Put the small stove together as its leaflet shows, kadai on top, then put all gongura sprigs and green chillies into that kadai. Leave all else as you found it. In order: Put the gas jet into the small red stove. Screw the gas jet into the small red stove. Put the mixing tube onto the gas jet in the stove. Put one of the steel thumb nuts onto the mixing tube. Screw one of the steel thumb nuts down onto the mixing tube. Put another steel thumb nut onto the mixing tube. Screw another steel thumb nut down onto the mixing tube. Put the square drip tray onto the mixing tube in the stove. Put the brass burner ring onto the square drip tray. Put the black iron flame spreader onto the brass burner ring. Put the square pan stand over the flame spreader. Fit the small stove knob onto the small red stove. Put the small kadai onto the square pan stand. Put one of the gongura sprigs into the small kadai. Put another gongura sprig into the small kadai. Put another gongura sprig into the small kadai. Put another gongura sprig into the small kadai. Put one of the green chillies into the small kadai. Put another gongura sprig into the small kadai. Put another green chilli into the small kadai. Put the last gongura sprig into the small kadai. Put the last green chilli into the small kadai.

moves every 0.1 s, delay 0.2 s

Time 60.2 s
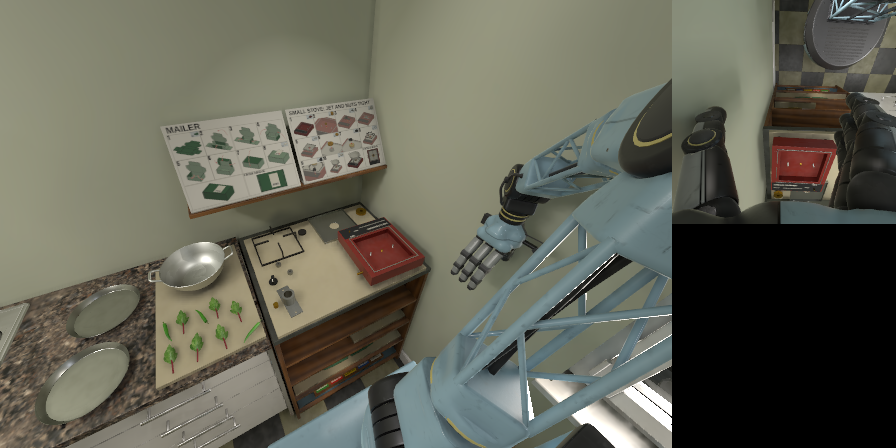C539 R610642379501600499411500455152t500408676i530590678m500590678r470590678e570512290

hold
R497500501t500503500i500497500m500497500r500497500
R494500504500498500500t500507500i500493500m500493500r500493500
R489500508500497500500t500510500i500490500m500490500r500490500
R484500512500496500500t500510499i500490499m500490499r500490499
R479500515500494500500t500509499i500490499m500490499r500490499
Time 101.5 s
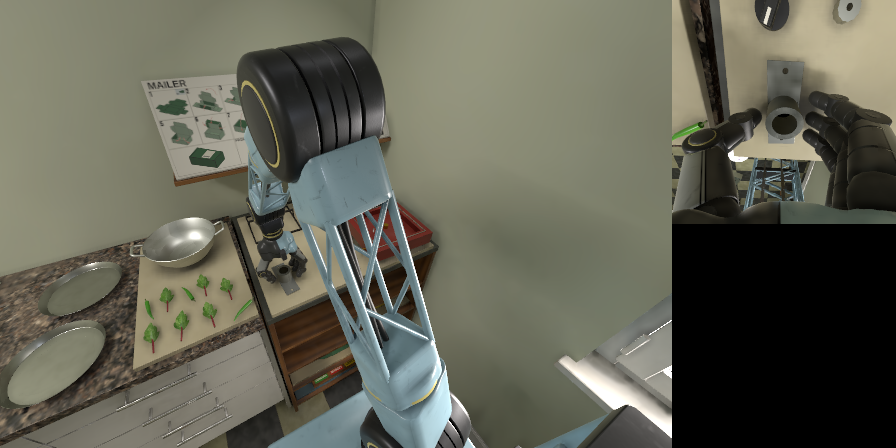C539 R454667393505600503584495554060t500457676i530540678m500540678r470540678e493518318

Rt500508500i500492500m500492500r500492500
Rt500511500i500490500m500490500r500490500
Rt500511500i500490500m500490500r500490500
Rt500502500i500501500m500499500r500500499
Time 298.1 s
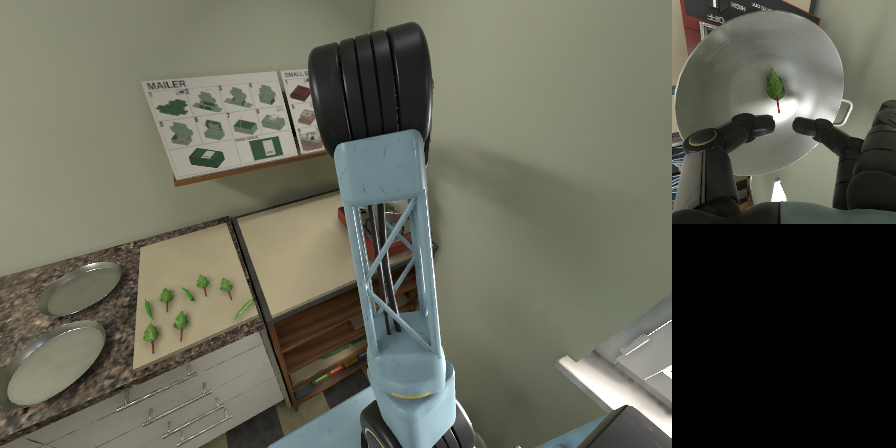C539 R545618448535590524575457550020t500477658i530623659m500521660r470625657e508515324

R440499469497501504500
R440502468497501505500
R438506468496501505500
R439509468496501505500
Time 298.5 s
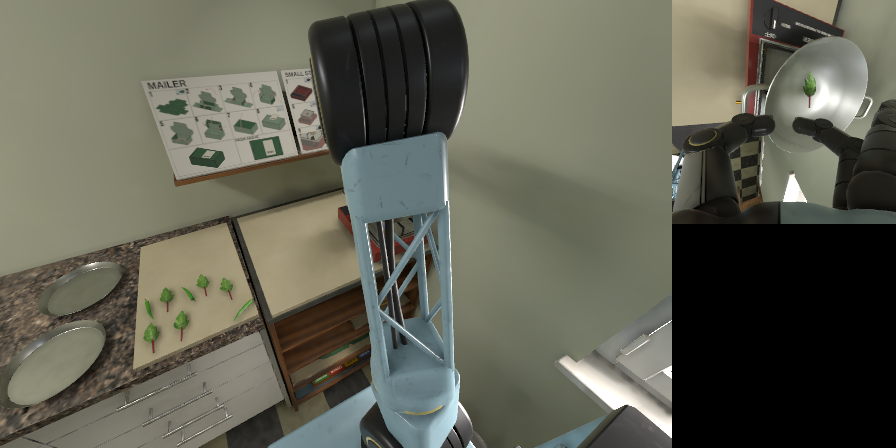C539 R522613436531593522578462550020t500477658i530623659m500521660r470625657e508512313

R439513468496501504500
R440518468496501504500
R441521469496500505500
R443525470497500505500
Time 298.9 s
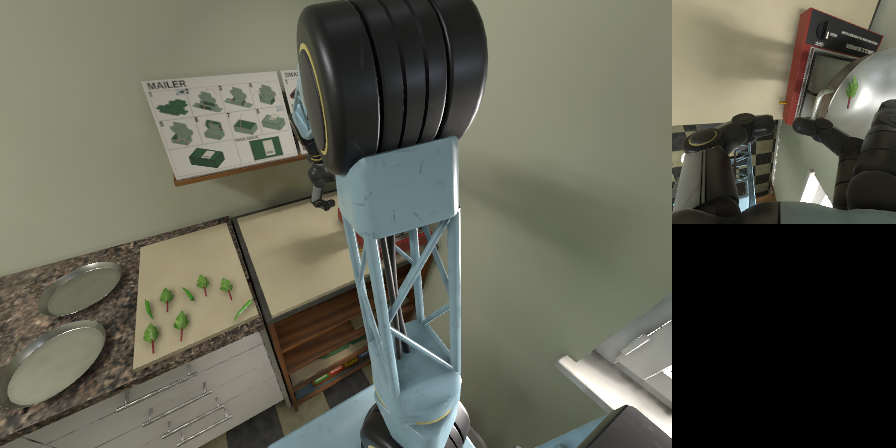C539 R500616425526595518580468551020t500477658i530623659m500521660r470625657e507510306

R445529471497501505500
R445531471497501505500
R446533472497501505500
R447533472497500505500
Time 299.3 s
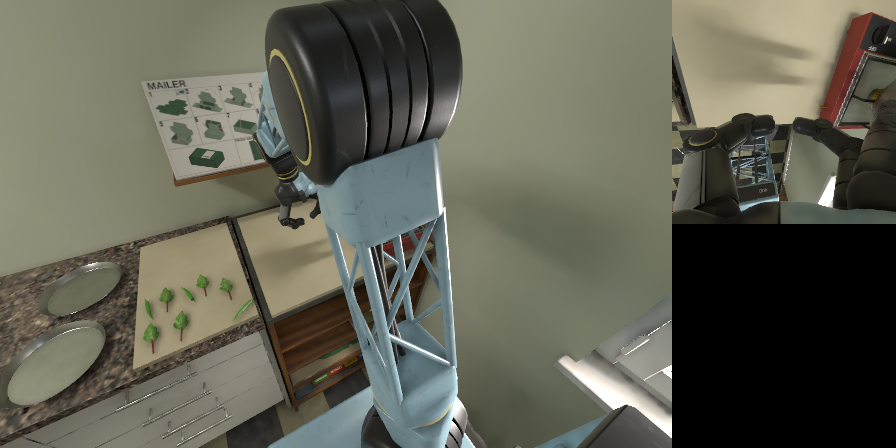C539 R473627410521597513582475551020t500477658i530623659m500521660r470625657e502511305

R447533472497500505500
R446533472497501505500
R447533472497501505500
R447533473497500505500
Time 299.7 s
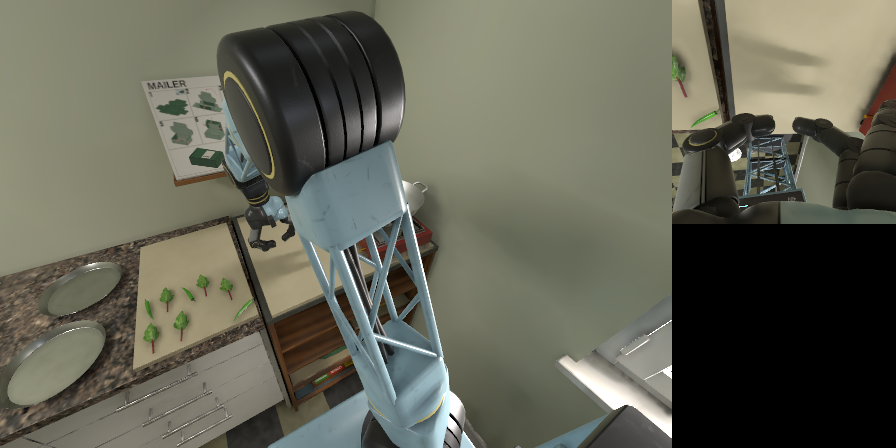C539 R453639399516598510584482551020t500477658i530623659m500521660r470625657e493514306

R450533474498500504500
R453532475499500504500
R456530477499500503500
R464525480499500503500
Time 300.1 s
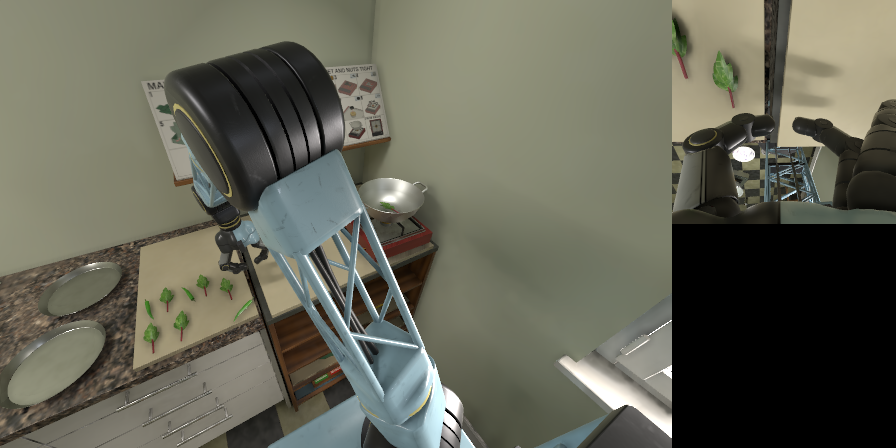C539 R428654386510599506585489551020t500477658i530623659m500521660r470625657e481519308

R472520486499501502500
R484511492i500503497
hold
R501500500
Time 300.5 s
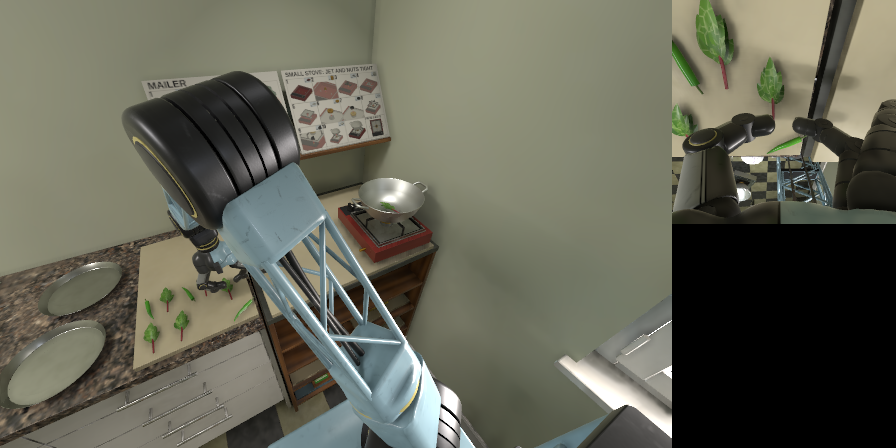C539 R414664378507600504586491551020t500477658i530623659m500521660r470625657e471525309

hold
hold
hold
R500510499500498501500
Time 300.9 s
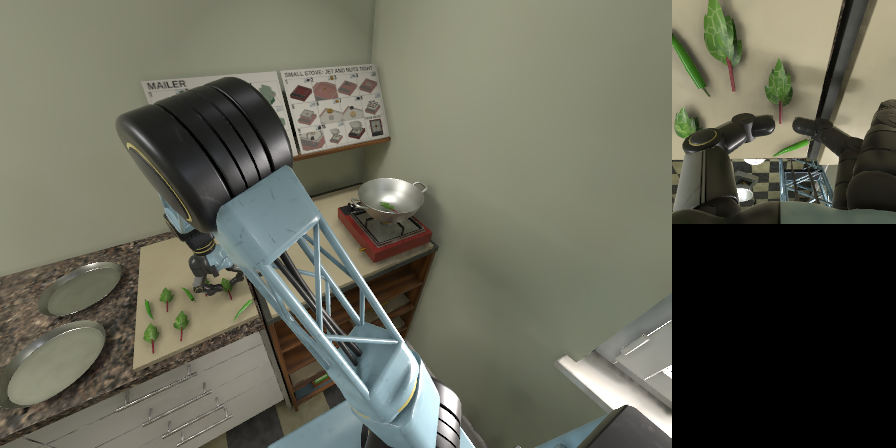C539 R411666377507600504586492550020t500477658i530622659m500521660r470625657e470525309

R500520499500496501500
R500524499
R500519499
R501510499
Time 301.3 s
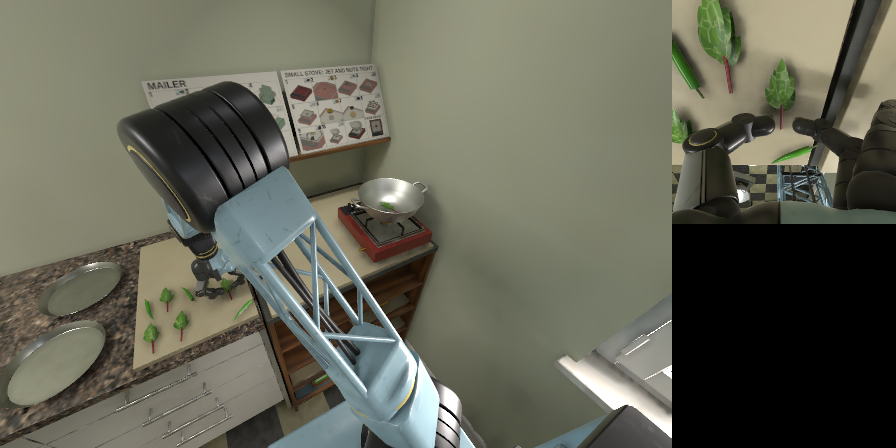C539 R411671377506600504584493553020t500477658i530622659m500521660r470625657e468526310

R500503500
hold
Rt500501501i500502498m500498500
Rt500504501m500495500
Rm500495500
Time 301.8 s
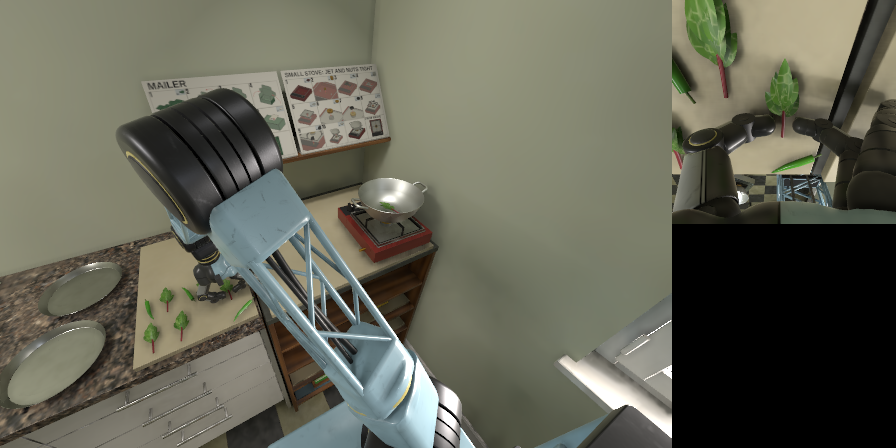C539 R411675377506600504584493553020t500477657i530622659m500521660r470625657e466528312

Rt500504501i500503497m500495500
Rt500504500m500495500
Rm500495500
Rt500504500m500495500
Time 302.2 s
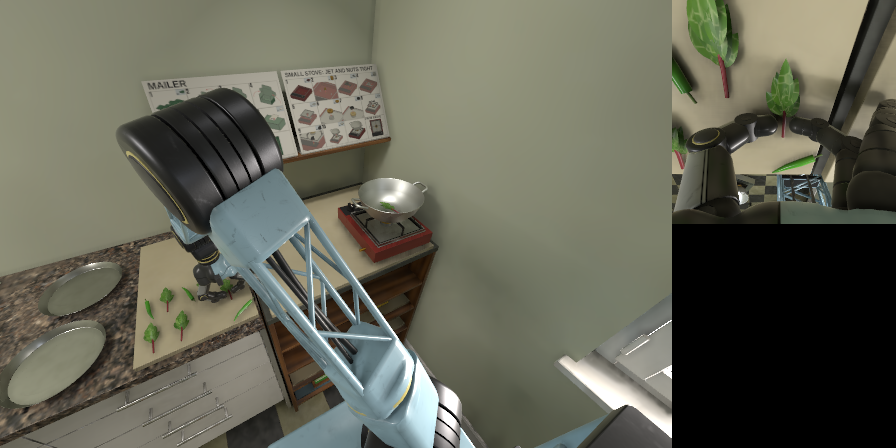C539 R411675377505600504584493553012t500480658i530621660m500516660r470625657e466528312

Rm500495500
Rt500504501m500495500
Rt500504501
Rt500504500
